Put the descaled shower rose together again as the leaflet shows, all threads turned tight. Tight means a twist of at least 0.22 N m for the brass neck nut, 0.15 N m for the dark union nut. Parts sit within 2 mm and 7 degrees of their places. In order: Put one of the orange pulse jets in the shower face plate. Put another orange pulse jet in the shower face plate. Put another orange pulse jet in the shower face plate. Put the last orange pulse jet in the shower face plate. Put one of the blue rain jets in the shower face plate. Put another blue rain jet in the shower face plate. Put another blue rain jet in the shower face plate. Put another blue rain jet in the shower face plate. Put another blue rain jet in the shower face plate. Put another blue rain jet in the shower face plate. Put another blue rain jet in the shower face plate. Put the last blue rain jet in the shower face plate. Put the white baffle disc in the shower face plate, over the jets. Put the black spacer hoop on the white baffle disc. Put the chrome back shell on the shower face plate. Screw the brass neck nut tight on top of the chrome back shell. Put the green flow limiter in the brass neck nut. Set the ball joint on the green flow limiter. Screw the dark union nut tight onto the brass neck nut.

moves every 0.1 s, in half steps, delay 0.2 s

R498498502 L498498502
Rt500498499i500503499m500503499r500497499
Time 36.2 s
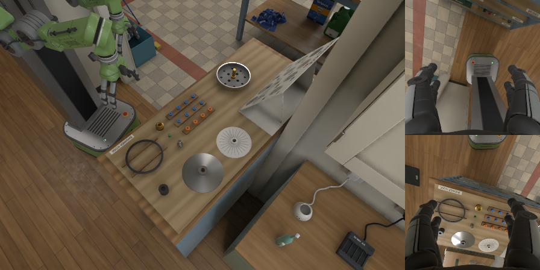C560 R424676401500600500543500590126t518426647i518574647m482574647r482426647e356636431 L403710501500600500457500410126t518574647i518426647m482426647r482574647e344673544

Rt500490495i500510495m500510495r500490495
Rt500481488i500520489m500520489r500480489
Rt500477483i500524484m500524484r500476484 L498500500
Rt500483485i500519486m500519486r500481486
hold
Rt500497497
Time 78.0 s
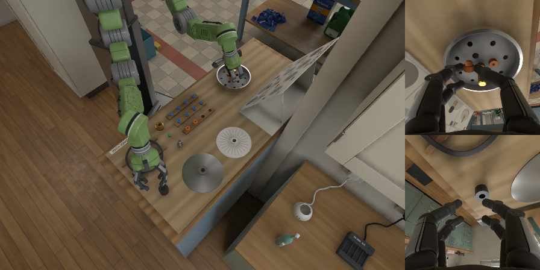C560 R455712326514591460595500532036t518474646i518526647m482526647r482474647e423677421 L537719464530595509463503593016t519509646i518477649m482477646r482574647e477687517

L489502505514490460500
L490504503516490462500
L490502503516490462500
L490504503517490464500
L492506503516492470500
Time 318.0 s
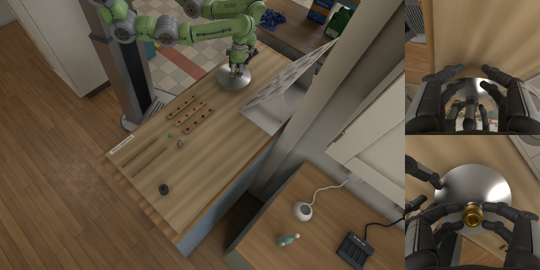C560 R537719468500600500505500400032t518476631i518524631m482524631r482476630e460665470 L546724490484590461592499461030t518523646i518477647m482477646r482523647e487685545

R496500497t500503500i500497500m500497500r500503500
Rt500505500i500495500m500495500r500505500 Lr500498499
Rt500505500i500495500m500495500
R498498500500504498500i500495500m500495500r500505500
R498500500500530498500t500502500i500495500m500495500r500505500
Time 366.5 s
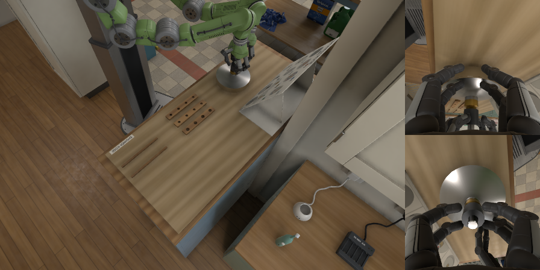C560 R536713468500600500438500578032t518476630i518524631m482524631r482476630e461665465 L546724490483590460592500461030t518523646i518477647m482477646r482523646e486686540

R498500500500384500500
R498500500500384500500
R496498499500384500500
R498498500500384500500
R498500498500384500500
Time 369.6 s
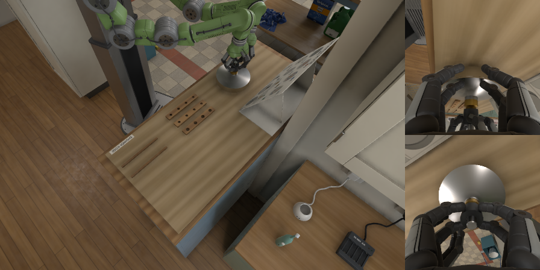C560 R536713469500600500404500473019t520482629i518517631m482516631r482482630e460664465 L546724490483590460592500460030t518523646i518477647m482476647r482523647e486686540

R498500498500616500500 Lm500499501
R498500498500616500500
R498500498500616500500 Lr500500501
R498500498500614500500
R498500498500616500500
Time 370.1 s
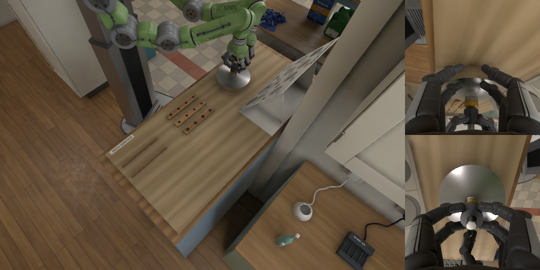C560 R536713469500600500429500570019t519481630i518517631m482516631r482482630e461669465 L546724490483590460592500460030t518523646i518477647m482477646r482523646e486686540

R498500498500616500500
R496500497500616500500
R496500497500616500500e504506499
R496500497500616500500e500498498 Lr500501500
R496500497500614500500
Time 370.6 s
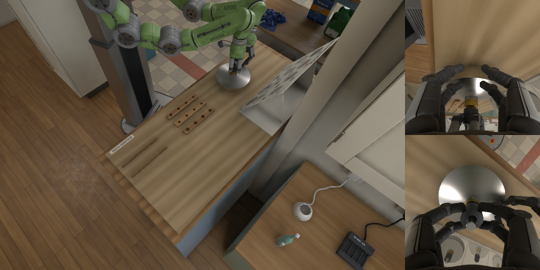C560 R536713469500600500526500597019t519481630i518517631m482516631r482482630e463674465 L546724490483590460592500460030t518523646i518477647m482476647r482522647e486686540

R496500497500614498500e502504498
R496500497500616498500e498498498 Le498502500
R496500497500616500500
R496500499500610500500e500500498 Le500504500
R496500499500598500500
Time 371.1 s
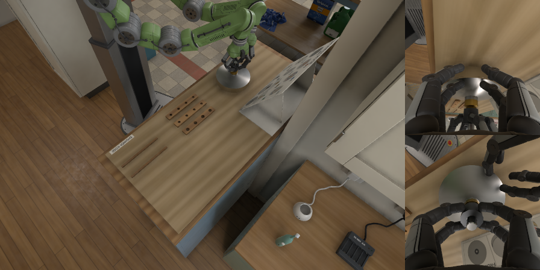C560 R536713468500600499597500525020t519481630i518517631m482516631r482482630e463674465 L546724490483590460592500460030t518523646i518477647m482477647r482523647e486686540

R496500499500570498500
R496500499500534498500 Lr500501500
hold
hold
R496498499t500509494i500484491m500485491r500516491
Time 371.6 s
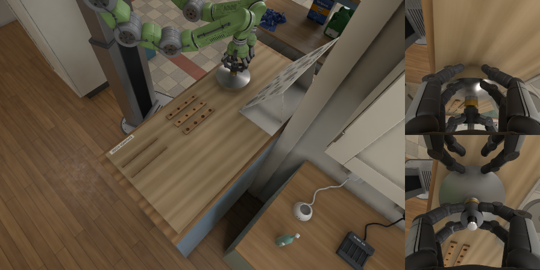C560 R536713468500600500593500463019t519481630i518517631m482516631r482482630e463675465 L546724490482590460592500460030t518523646i518477647m482477647r482523646e486686540

R496498499500494500500t500503499i500494498m500494498r500506498
R496498499500468500500t500499500i500501500m500501500r500499500
R496498499500438500500t500498500
R496498499500410500500t500497500i500502500m500502500r500498500
R498498500500392500500t500497500i500502500m500503500r500497500
R498498500500384500500t500496500i500505500m500507500r500495500
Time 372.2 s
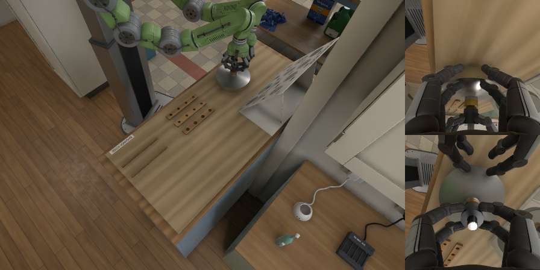C560 R536713468500600500599500484022t519481630i518518631m482517631r482482631e463674465 L546724490482590460592500460030t518523646i518477647m482477647r482523646e486686540

R498500500500384500500i500505499m500507499
R498500500500384500500m500504499
R498498500500384500500m500501500 Lr500500501
R498498500500384500500
R498498500500386500500
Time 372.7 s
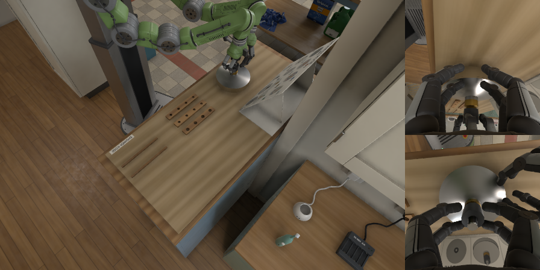C560 R536713468500600500565500576032t519476630i518524631m482524630r482477631e462671465 L546724490483590460592500460030t518523646i518477647m482477647r482524646e486686540

R498500500500386500500
R498500498500384500500i500499500 Lm500499501
R498500498500384500500
R498498500500384500500
R498498500500384500500
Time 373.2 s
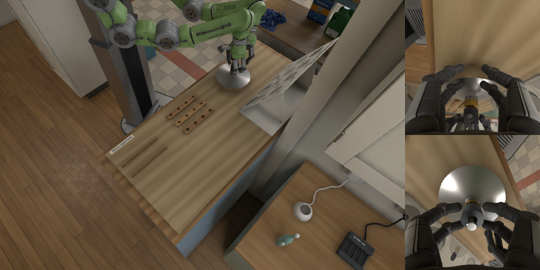C560 R536713468500600500466500594033t519476630i518524630m482524631r482476631e461666465 L546724490483590460592500460030t518523646i518477647m482477647r482523647e486686540

R498500500500386500500
R498500500500386500500
R498498500500384500500 Lr500499500
R498498500500384498500
R498500500500384498500
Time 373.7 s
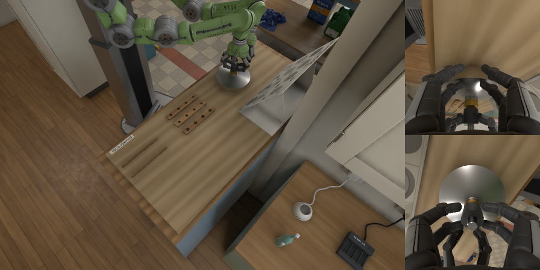C560 R536713469499600500401499517032t519476630i518524630m482524631r482476631e460662465 L546724490483590460592500460030t518523646i518477647m482477647r482523647e486686540

R498500498500386500500
R498498500500386500500
R498498500500384500500
R498498500500386500500e500498500 Lm500500501
R498500500500396500500 Lr500500499
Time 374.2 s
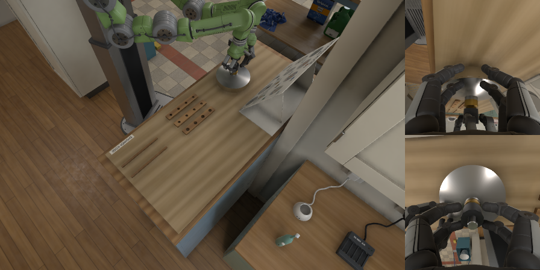C560 R536713469500600500437500422032t519476630i518524630m482524631r482476631e459657465 L546724490483590460592500460030t518523646i518477647m482477647r482523647e486686540

R498500498500412500500e502500500 Le498496500
R498498498500448500500
R498500500500482500500
R498500500
Lr500500501
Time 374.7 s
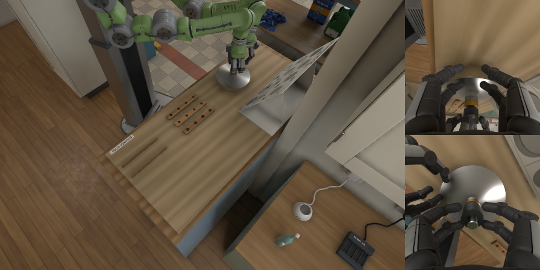C560 R536713468500600500514500401032t519476630i518524630m482524631r482476631e459656465 L546724490483590460592500460030t518523646i518477647m482477647r482523646e486686540

hold
Lm500499500
R498500500t500505500i500495500m500495500r500505500
R498502500 Lm500499500
Rt500504500i500495500m500495500r500505500
Rt500503500i500495500m500495500r500505500
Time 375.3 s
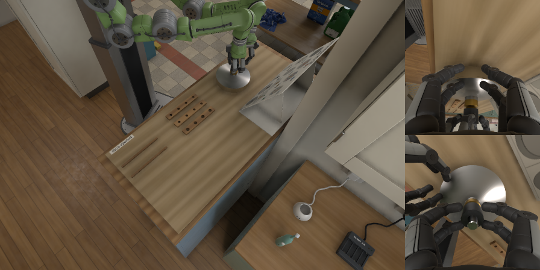C560 R536713468500600500515500401027t519478630i518521630m482522631r482478631e459656465 L546724490483590460592500460030t518523646i518477647m482477646r482523647e486686540

R498500498500516498500i500495500m500495500r500505500 Lr500501500
R498500498500544498500t500503500i500501500m500495500r500502500
R498500500500574500500t500500499i500497498m500497498r500504498
R500500500500598500500t500505496i500489494m500489493r500512493 Lm500499501
R500500500500612500500t500510494i500482490m500482489r500519489
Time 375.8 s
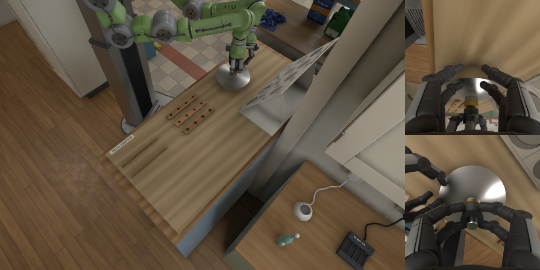C560 R536713468500600500494500400020t519482631i518518631m482517631r482482631e459657465 L546724490483590460592500461030t518523646i518477647m482477646r482523646e486686540

R500500500500616500500t500512493i500479488m500480487r500521487
R500500500500616500500
R500500498500616500500
R500500498500616500500
R500500498500616500500t499511494m500480487
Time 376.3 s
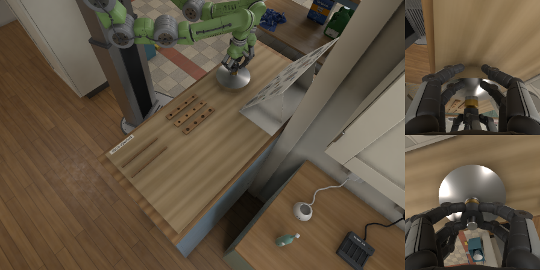C560 R536713469500600500412500453019t519482630i518517630m482517631r482482631e460662465 L546724490483590460592500460030t518523646i518477647m482477646r482523646e486686540

R500500498500616500500 Lr500500501
R498500498500616500500e506514501 Lm500499502
R498500498500616500500
R498500498500616500500 Lm500499501
R498500498500614500500
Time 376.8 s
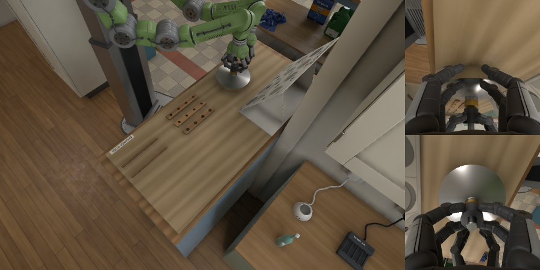C560 R536713469500600500416500554019t519482630i518517630m482517631r482482631e461667465 L546724490483590460592500460030t518523646i518477647m482477647r482523647e486686540

R498500498500614500500
R498500498500616500500
R498500498500616500500 Lr500501500
R498500498500616500500
R498500498500616498500 Lm500498501
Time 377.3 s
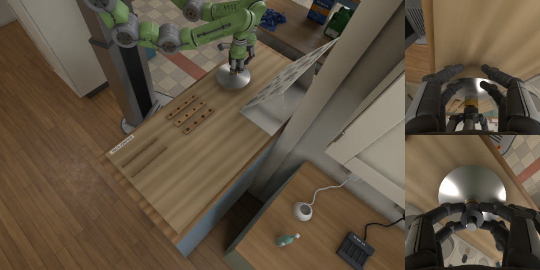C560 R536714469500600500505500600019t519482630i518517630m482517631r482482631e462672465 L546724490483590460592500460030t518523646i518477647m482477647r482523647e486686540

R498500498500616498500e502506498 Le500504500
R496500497500614500500
R496500497500614500500e502500500 Le500504500
R498500500500616500500
R496500499500610500500
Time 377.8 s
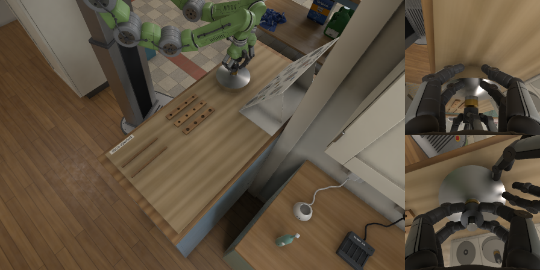C560 R536714468500600500589500545020t519482630i518517630m482517631r482482631e463674465 L546724490483590460592500460030t518523646i518477647m482477647r482523647e486686540

R496500499500598498500
R498500500500570500500
R498500500500534500500 Lr500501500
Lm500499500
Rt500510494i500482491m500482489r500519489
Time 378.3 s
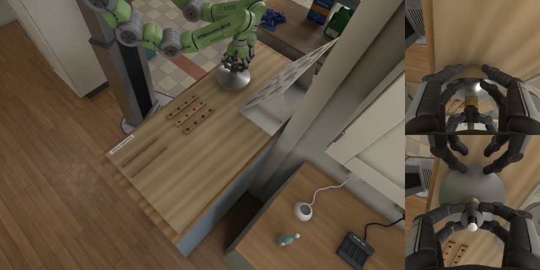C560 R536714468500600500594501465019t519482630i518517630m482517631r482482631e464677465 L546724490483590460592500460030t518523646i518477647m482477647r482523647e486686540

Rt500508495i500485493m500485491r500516491
R498498500t500504498i500492497m500492496r500508496
Rt499500500i500499500m500499500r500501500 Lm500499501
R498498500500484500500t500499500i500501500m500501500r500499500e498490500 Le500504500
R498498500500456500500t500498500i500502500m500502500r500498500
R498498500500424500500t500497500i500503500m500503500r500497500
R498498500500400500500t500497500i500503500m500503500r500497500
